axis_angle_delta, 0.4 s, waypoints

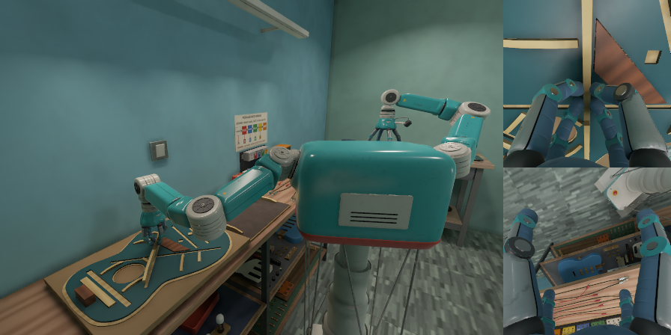R 371 -195 346, 0 0 -100, 0 100 0, 126, tips 0 -73 123, 72 0 123, 0 72 123, -72 0 123. L -96 711 73, 0 0 -100, 90 -43 0, 13, tips 0 13 123, 13 0 124, 0 -14 123, -13 0 123. Base. Camera -768 257 556, 95 14 -28, 14 -99 -2

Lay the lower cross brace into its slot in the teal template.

right position: 0.0 0.0 0.0; rotation: -0.04 1.00 0.03 0.1
left position: 0.0 0.0 -1.2; rotation: -0.70 0.72 0.00 0.5; gripper: 0.0; thumb: 0.0 -0.3 -0.1; index: -0.5 0.0 -0.1; middle: 0.0 0.3 -0.1; ring: 0.4 0.0 -0.1
base: 0.0 0.0 0.0
